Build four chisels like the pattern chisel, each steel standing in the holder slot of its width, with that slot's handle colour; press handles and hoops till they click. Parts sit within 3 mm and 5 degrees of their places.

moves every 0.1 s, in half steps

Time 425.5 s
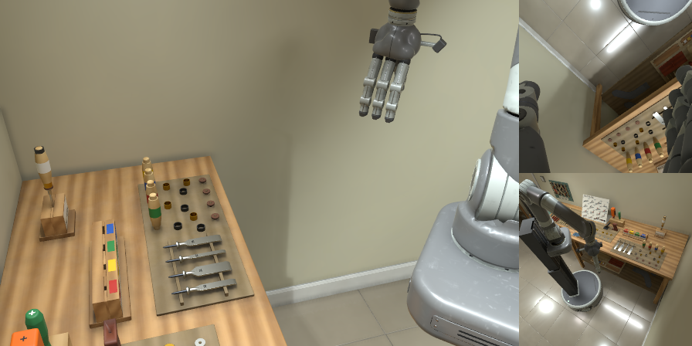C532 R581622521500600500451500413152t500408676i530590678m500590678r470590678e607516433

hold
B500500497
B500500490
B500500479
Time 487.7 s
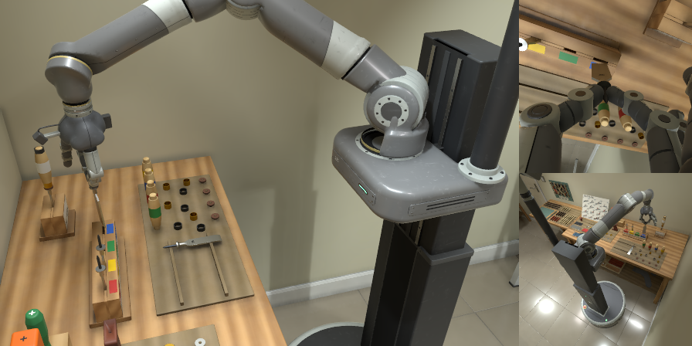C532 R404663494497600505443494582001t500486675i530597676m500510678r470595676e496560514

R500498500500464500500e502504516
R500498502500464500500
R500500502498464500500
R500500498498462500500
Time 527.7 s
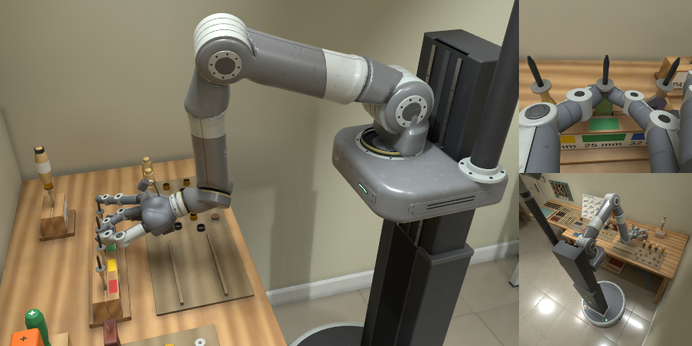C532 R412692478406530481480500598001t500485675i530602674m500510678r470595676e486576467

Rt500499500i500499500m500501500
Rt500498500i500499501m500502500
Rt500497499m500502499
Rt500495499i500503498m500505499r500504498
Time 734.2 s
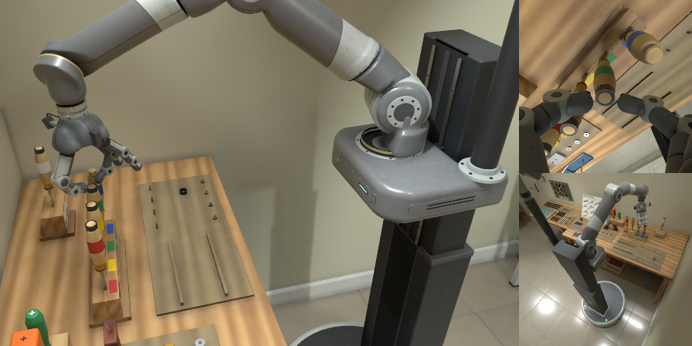C532 R410658478503600500555498583026t500474658i530607670m500524661r470611667e498550487

R503472507i500512491r500510493
R511464524i500508494r500506495
R525480554i500505496r500502498
R535504578r500502498
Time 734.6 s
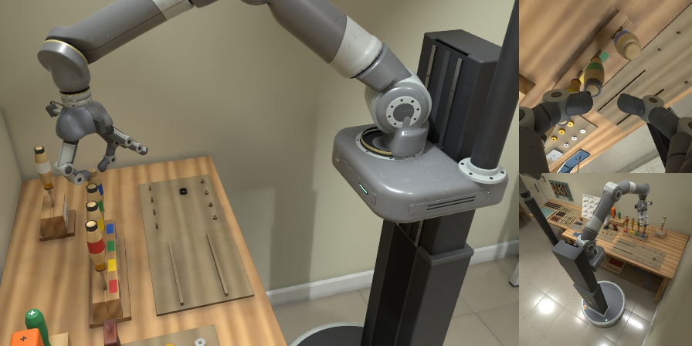C532 R413653483503600501555498584025t500474657i530624657m500523660r470622659e502546489

R538526588500498500500t500501500r500503497
R538540586i500501499
R539548582500498500500
R537550580i500502498r500504496e508498546
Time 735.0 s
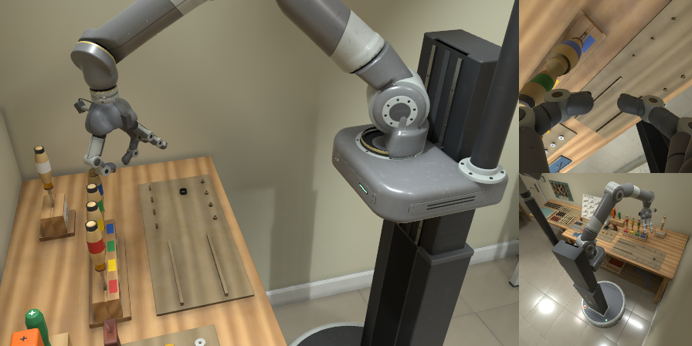C532 R420659500503600500554498584025t500475657i530623659m500523660r470622660e505543497

R535552580500498502500
R535554580500496502500
R535556578i500503497
R534556575502498500500
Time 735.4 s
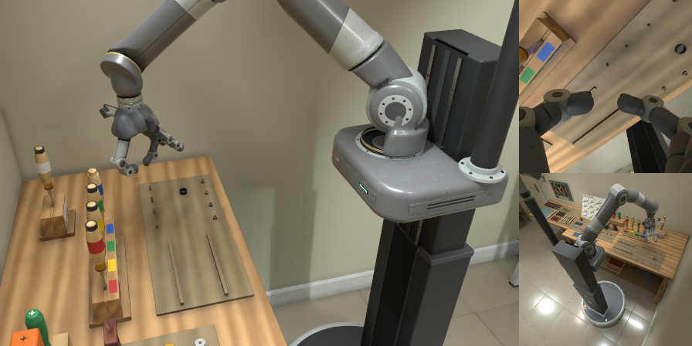C532 R429673520502600500552499585025t500475657i530623659m500523660r470622659e506544507

R533558577502496502500
R533558577
R536560576500498502500
R534560576
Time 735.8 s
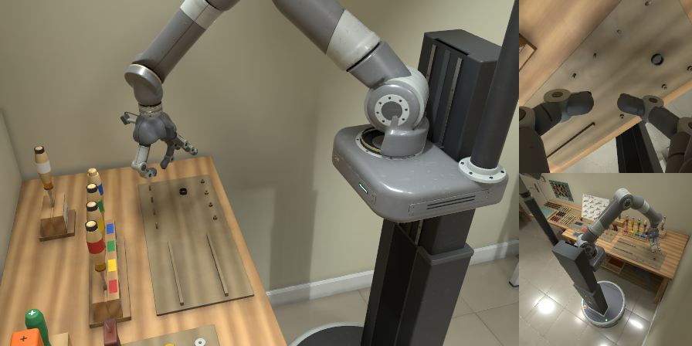C532 R435684535501600500550499586025t500475657i530623659m500523660r470622659e505549517

R532562573500498500500e499534552
R532560573e500536555
R532560571502498502500
R527554562
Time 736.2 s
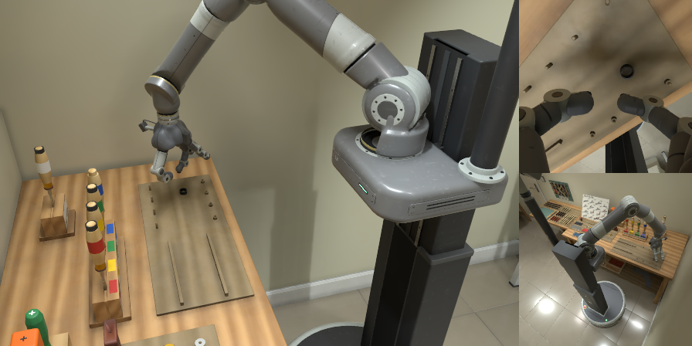C532 R443700554500600500549500587025t500475657i530623659m500523660r470622659e504557529

R522544546
R514528530
hold
R502502502
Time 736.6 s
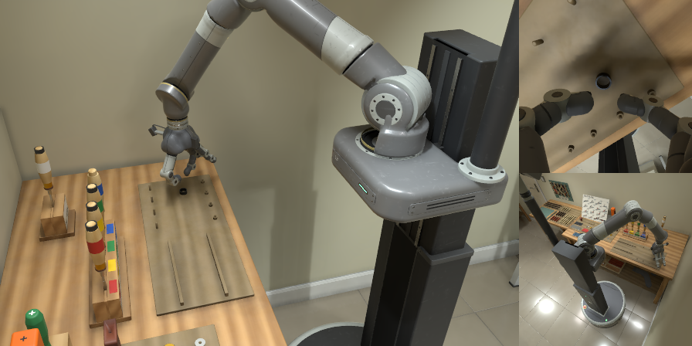C532 R446706561500600500548500587025t500475657i530623659m500523660r470622659e504562534

hold
hold
R500512500
R500526498
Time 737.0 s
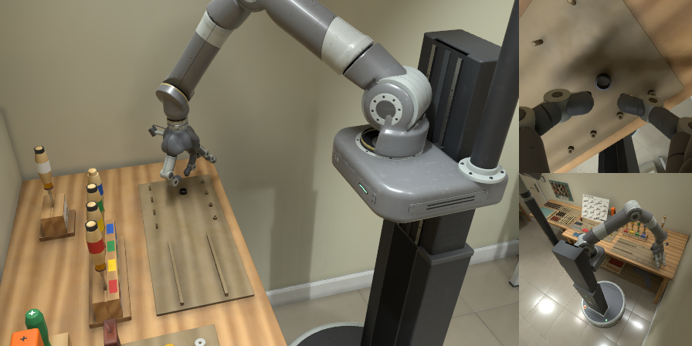C532 R447707561500600501548499587025t500475657i530623659m500523660r470622659e504562534

R500536498
R498536500
R500530498
R500522498
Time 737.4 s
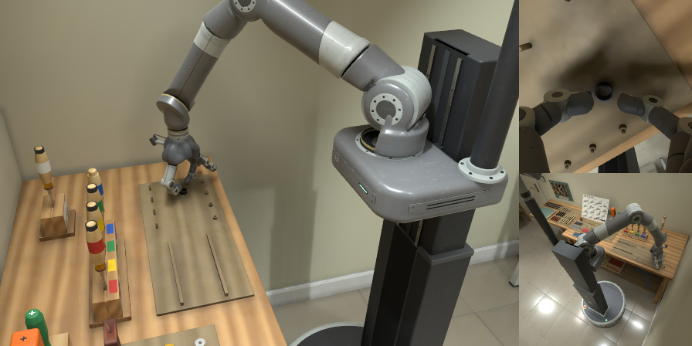C532 R446714561500600501548499587025t500475657i530623659m500523660r470622659e501568534

R500516500
R500508502
R500504500
hold
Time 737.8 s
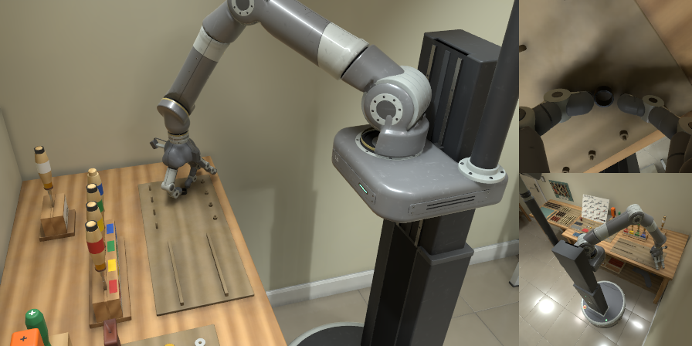C532 R446717561500600501549499587025t500475657i530623659m500523660r470622659e500569535

hold
hold
Rt500505501i500502498m500495500r500503497
hold
Rt500504500m500495500
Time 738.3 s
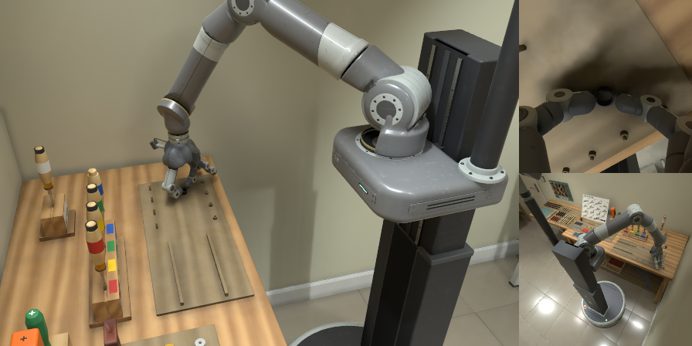C532 R446717560500600501549499587018t500478658i530622660m500520660r470622660e500569535

Rt500504500m500495500r500503497
Rt500499499m500499499
Rt500500498i500502498m500497498r500502498
Rt500501498i500497502m500495497r500498502
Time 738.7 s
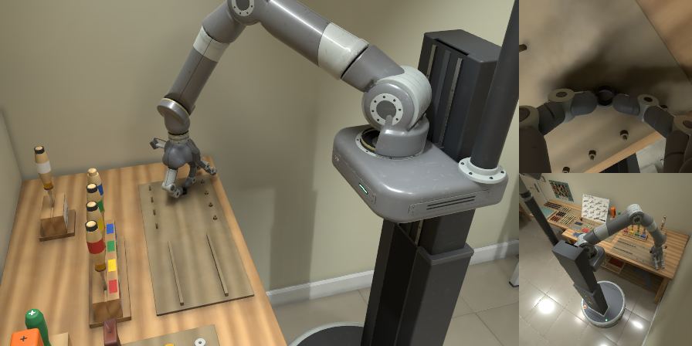C532 R446717560500600501549499587016t500478658i530621660m500518660r470621661e500569535

Ri500494504m500496498r500495504
R500496500t500503499i500494504r500494505
R500492500i500498502m500496499r500495504
R500480498i500501499r500495503
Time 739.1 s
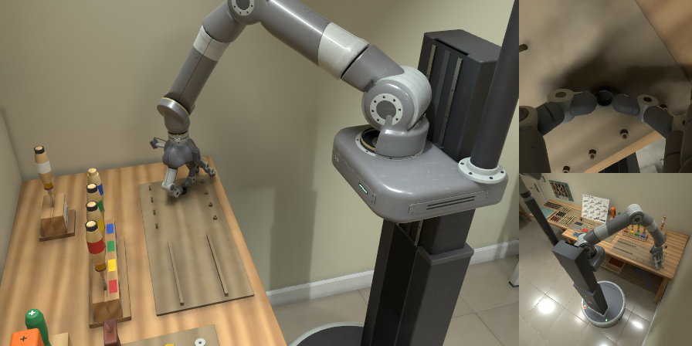C532 R446717560500600501549499587015t500478658i530610669m500517660r470615665e501569535

R497466493i500502499
R490446484e514464488
R484430469t500504499i500497502m500495498r500494504
R478422458i500498502r500492505
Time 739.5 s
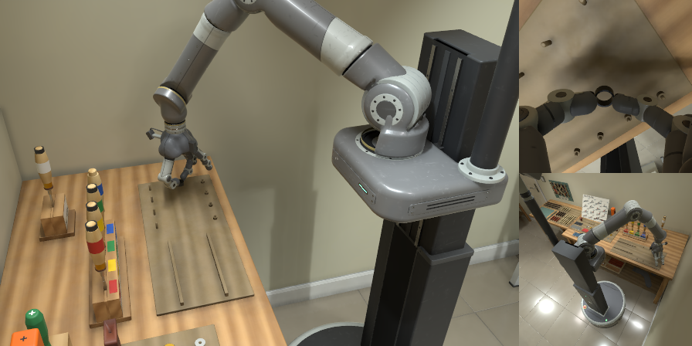C532 R444706557500600501549499587015t500478658i530611668m500517660r470610668e503561531

R471420449
R468424443
R468426443i500501499r500498501
R466428441
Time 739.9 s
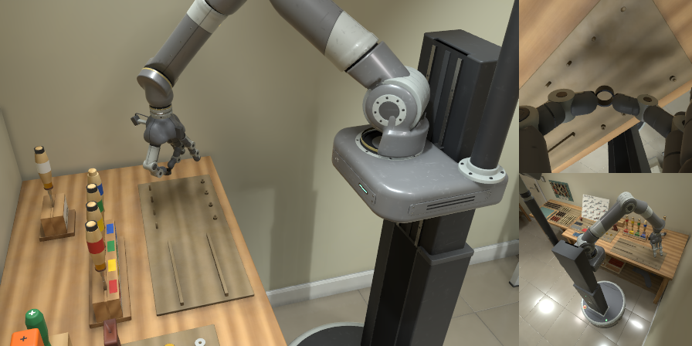C532 R438688545500600501549499587015t500479658i530608670m500518660r470603673e505551521

R464430438e509472467
R465432436t500503498r500498501
R465434436498500500500
R463434434
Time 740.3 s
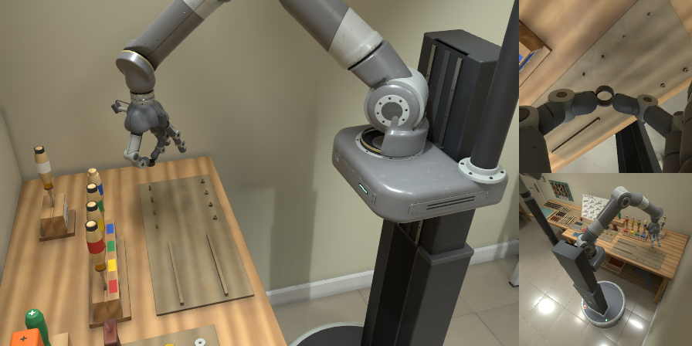C532 R430673531500600501549500587015t500479658i530607671m500518660r470601673e507545513

R461436432
R459440432
R460442430
R460444428
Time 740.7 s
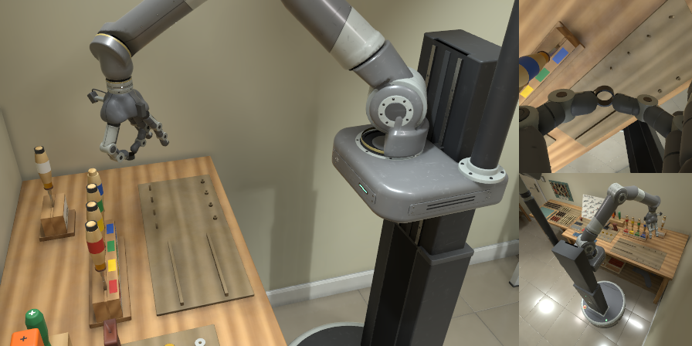C532 R421659516500600501549500587015t500479658i530607671m500518660r470601674e507542504

R460446428
R458456425498500500500
R456468423
R463488436
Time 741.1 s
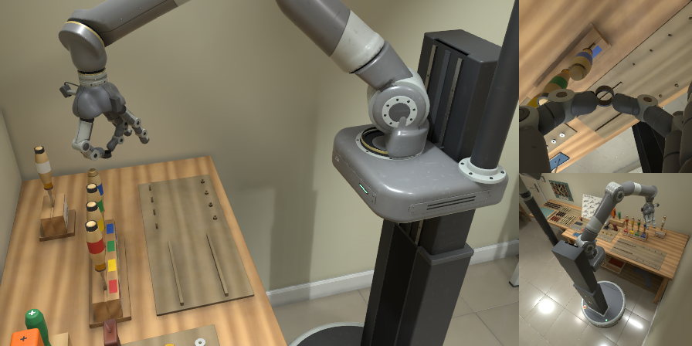C532 R413650501500600500549500587015t500479658i530607671m500518660r470601674e504544496

R476514456
R489522480e486516500
R495512493
hold
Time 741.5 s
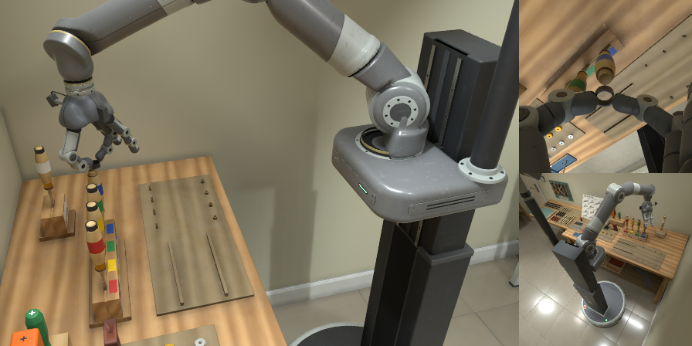C532 R408652493500600500549500587015t500479658i530607671m500518660r470601674e501548494

hold
R502500500
hold
R493504505
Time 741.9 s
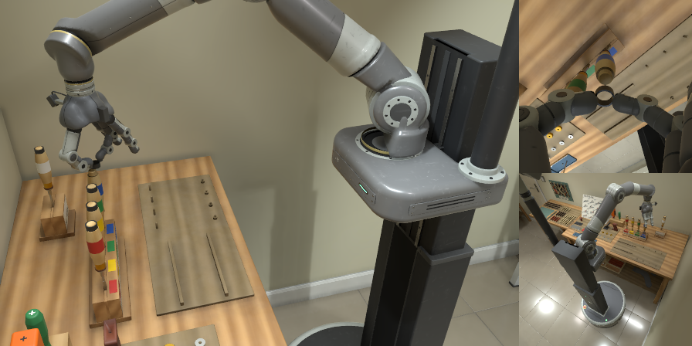C532 R408652493500600500549500587015t500479658i530607671m500518660r470601674e501547495

R482514510
R482518510
R491516507
R498508502
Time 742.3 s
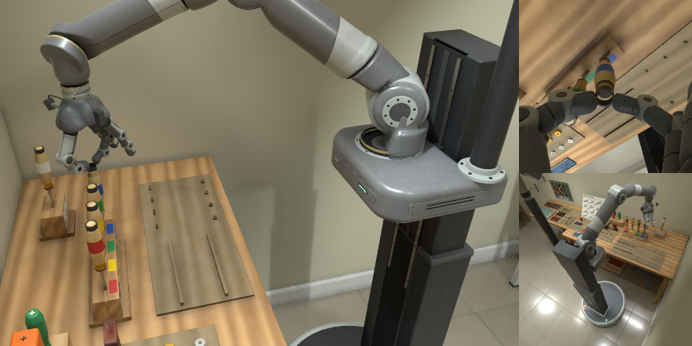C532 R405655495500600500549500587015t500479658i530607671m500518660r470601674e498551495

R502506500
R500508500
R500508500
R500506500
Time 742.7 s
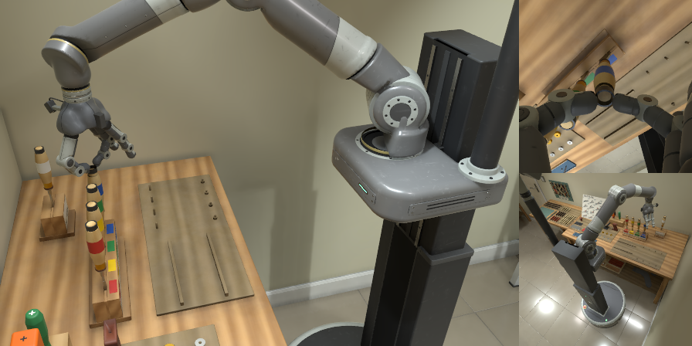C532 R405657495500600500549500587015t500479658i530607671m500518660r470601674e498552495

hold
hold
hold
R500504500t500509495i500506495m500486492r500503498
R498508500t500516490i500507495m500474484r500504498
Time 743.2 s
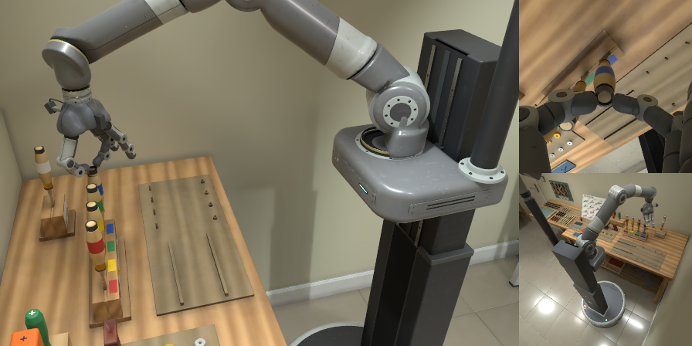C532 R405658495500600500549500587015t500479658i530607671m500518660r470601673e497552495

Rt500523485i500505496m500465474r500501499
R498502500t500524484i500503498m500465473r500496502
R500508500t500525483i500501499m500464473
R500514500i500501499r500494503
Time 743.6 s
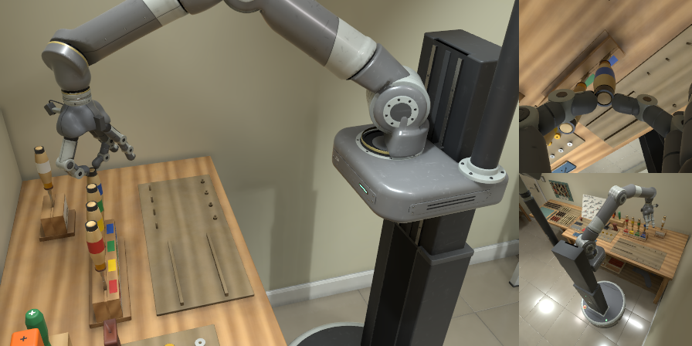C532 R405658494499600500549501587015t500479659i530607671m500517660r470600674e497552495

R502522500r500495502
R502530500
R502534500
R502538502
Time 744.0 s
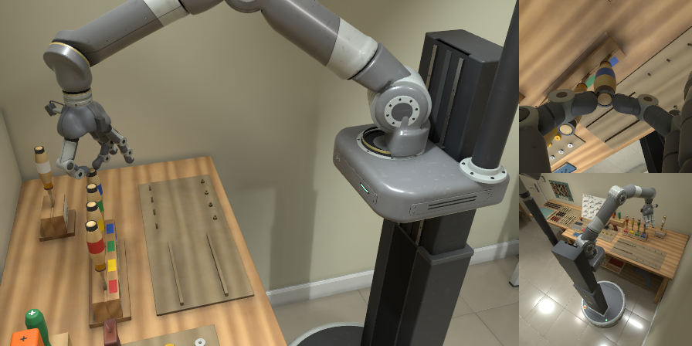C532 R405659494498600500549501587015t500479658i530603673m500518660r470595676e497553495

hold
hold
R502530500
R502520500
R502510500
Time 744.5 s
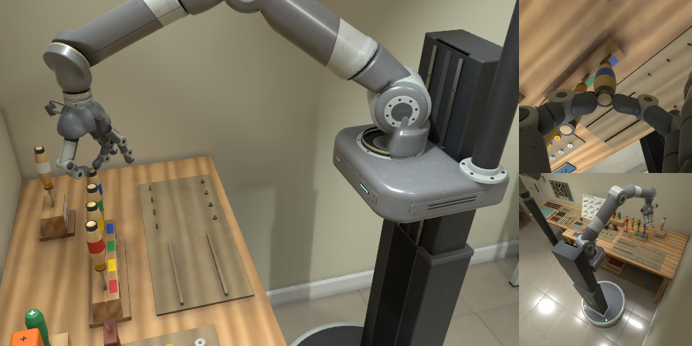C532 R405659494499600500549501587015t500479658i530603673m500518660r470595676e497553495

R502500500
R502496500
R500492500
R500490500
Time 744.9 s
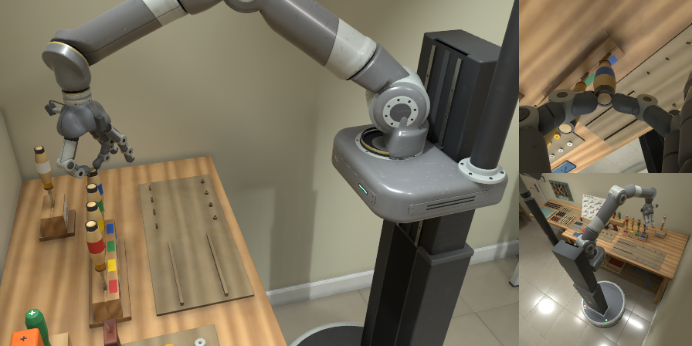C532 R405658495500600500549500587014t500479659i530603673m500517661r470595676e497552495

R500490500
hold
hold
hold
R500500500500500498500t500522485i500504497m500467476r500498501
